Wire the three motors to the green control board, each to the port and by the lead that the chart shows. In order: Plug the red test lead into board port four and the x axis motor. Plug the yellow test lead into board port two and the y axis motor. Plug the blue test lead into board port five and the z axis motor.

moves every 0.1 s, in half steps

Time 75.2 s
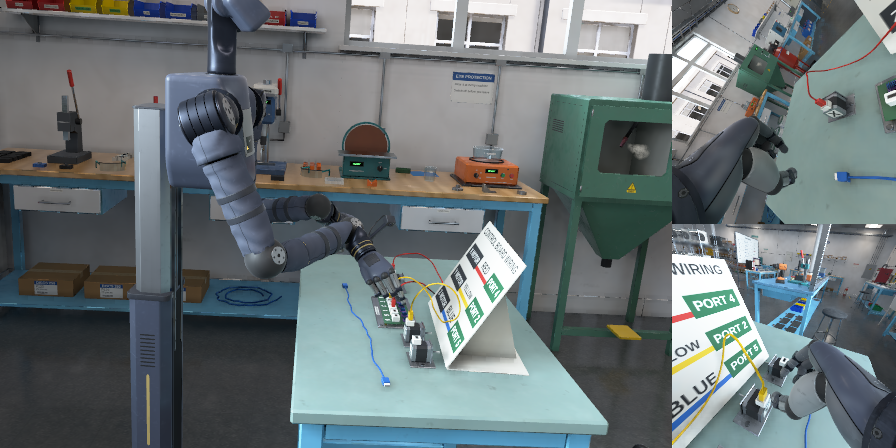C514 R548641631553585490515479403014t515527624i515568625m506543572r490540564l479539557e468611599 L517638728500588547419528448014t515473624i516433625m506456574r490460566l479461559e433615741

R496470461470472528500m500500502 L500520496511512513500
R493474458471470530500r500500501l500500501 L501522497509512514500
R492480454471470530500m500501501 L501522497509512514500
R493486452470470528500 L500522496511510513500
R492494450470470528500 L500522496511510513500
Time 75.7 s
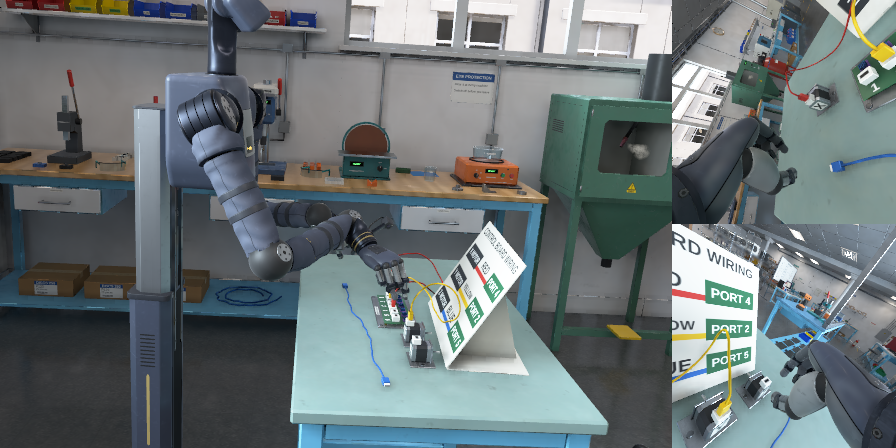C514 R546635618533592477549463421014t515526624i515567625m506543574r490540566l479539559e471606583 L517644728495582557411522460014t515473624i516433625m506456574r490460566l479461559e435615742

R491500446470470528500e504472437 L500524496512512515500
R491506446471470530500 L500524496512512515500
R490510444471470530500 L500524496511512513500
R488514445472470529500 L500524496511512513500
R489520447472470527500 L500522496511510513500
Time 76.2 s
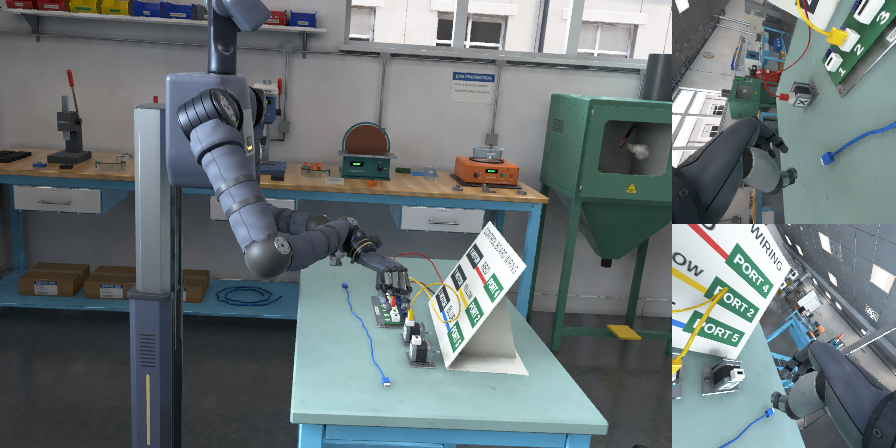C514 R543637602516589458579462451014t515526624i515567625m506544574r490540566l479539559e471599567 L518650727492574567405514473014t515473624i516433625m506456574r490460566l479461559e438615742

R489524447470470528500 L500522496509510514500
R489530447471470530500 L500522496509512514500
R490534450472470529500e495470457 L499520498508510510500
R489540453472470527500 L499518498507508508500
R490546455470470528500 L499516498507506508500
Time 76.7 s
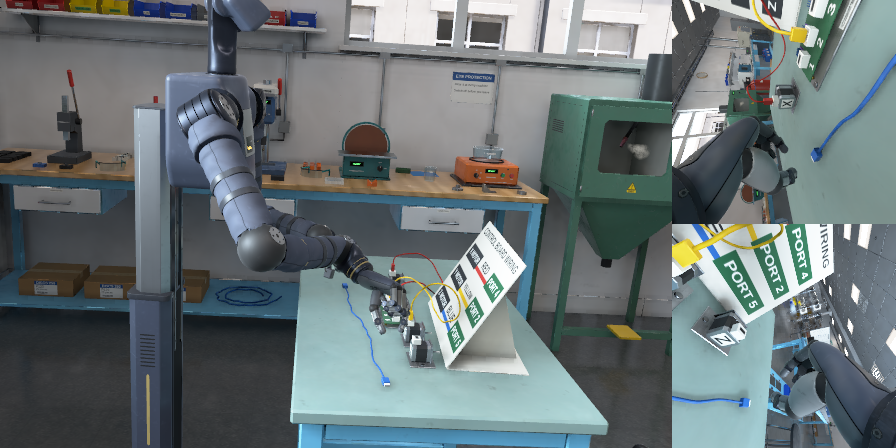C514 R539645587509578437596478486014t515526624i515567625m506544574r490540566l479539559e469592555 L518656726490567574402505482014t515473624i516433625m506456574r490460566l479461559e440615741

R489550457472470527500 L499516498507506508500
R490552461475474524500 L501512497505506507500
R492550467480478520500 L501510497e508500504
R494540477486484514500 L499508498501502502500
R497526486493492509500 L500506500
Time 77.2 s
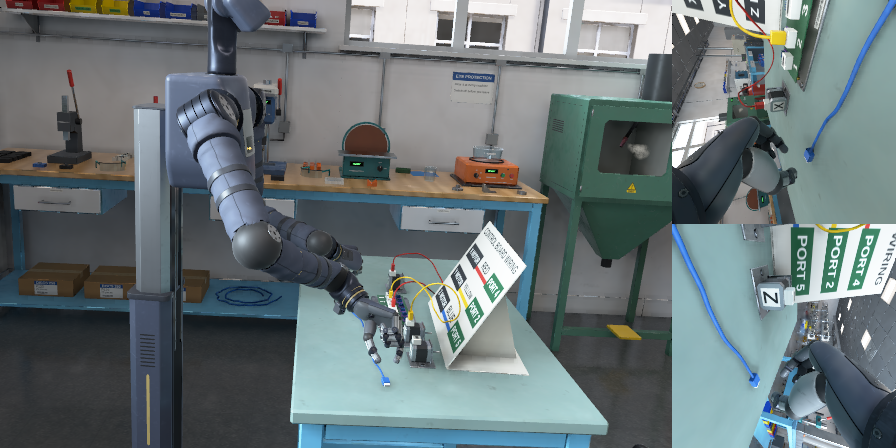C514 R537658577510564424599498511014t515526624i515567625m506544574r490540566l479539559e467590552 L518659726490563577401501486014t515473624i516433625m506456574r490460566l479461559e441615741

R498514494498496505500
hold
hold
hold
hold
R500506500 L500506500
